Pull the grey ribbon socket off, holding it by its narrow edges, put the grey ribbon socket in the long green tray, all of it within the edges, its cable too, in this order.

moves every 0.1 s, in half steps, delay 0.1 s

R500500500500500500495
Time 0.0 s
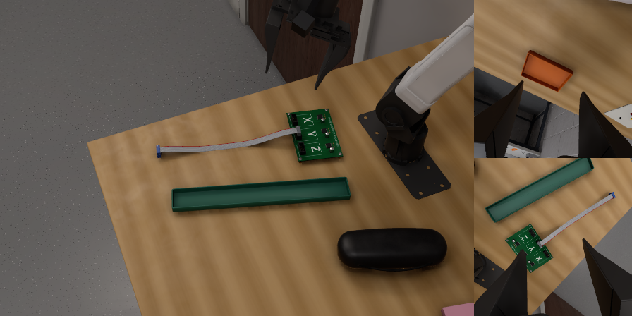C551 R517661423470593477405474519075 L554674254465593488558512419075

R502506501504490501500
R505514505511474501491
R507526509518454503500
R508538512524434504491
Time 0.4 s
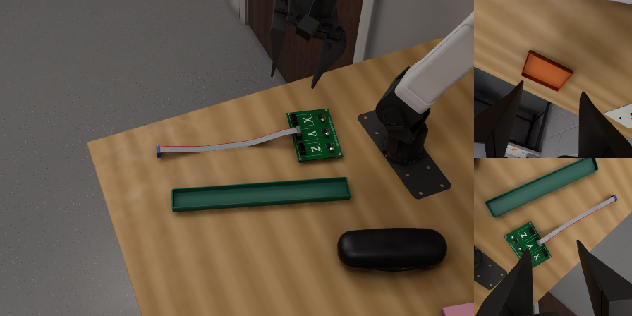C551 R517663423472593478404473508061 L554674254465593488558512420075

R510544514528422505500
R511546516530418504492
R510546514528418505500
R510546512528416503491
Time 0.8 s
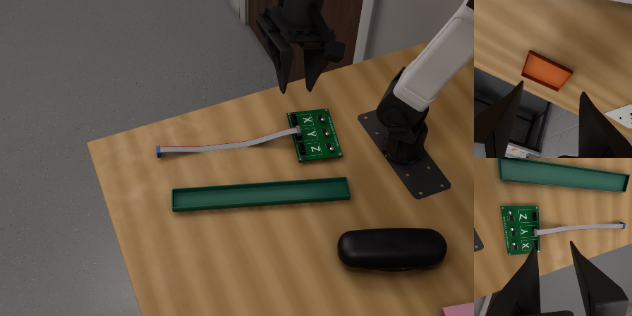C551 R519671425479596482414473457044 L554674254465593488558512420075

R507546510526416503500
R505546511526416503496
R505546509525416501500
R505546509525416501500
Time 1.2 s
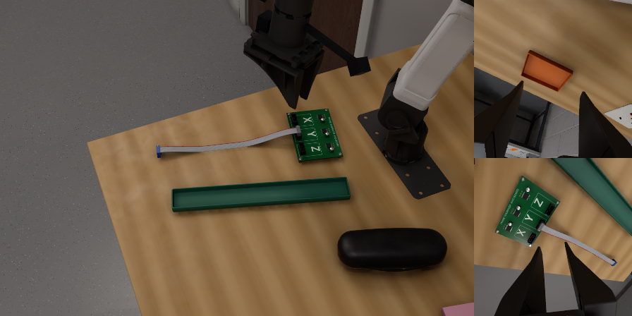C551 R520679427485598488450482415031 L554674254465593488558512420075

R504544507523420500500
R504540507521428500500
R502532506516440500500
R501524504512454499500
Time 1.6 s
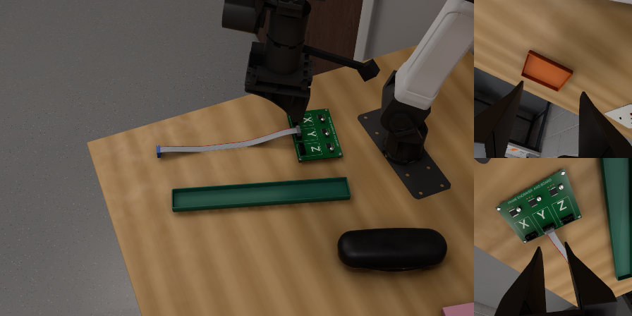C551 R521687428489599496497495400031 L554674254465593488558512420075

R499516502508472500500
hold
R500504500502496499500
hold
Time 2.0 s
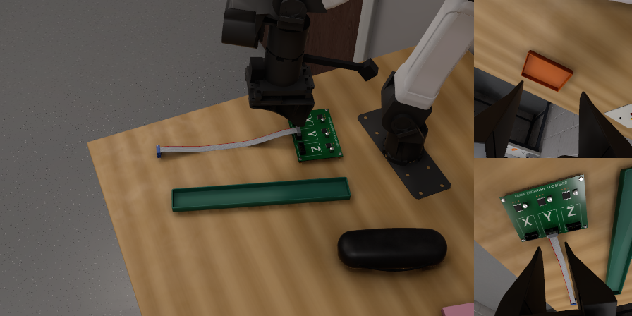C551 R521690428489599498513500401031 L554674254465593488558512420075

R501500502500498500500
R501508502
R500520500501494502500
R498528501501494504500
R501530502499494504500
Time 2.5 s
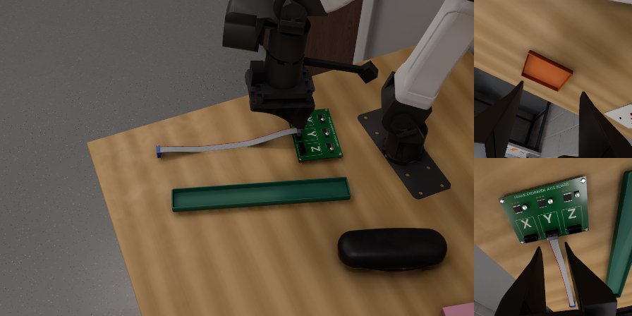C551 R521692428489599498515500401031 L554674254465593488558512420075

R500526500
R499522498
R498516499
hold
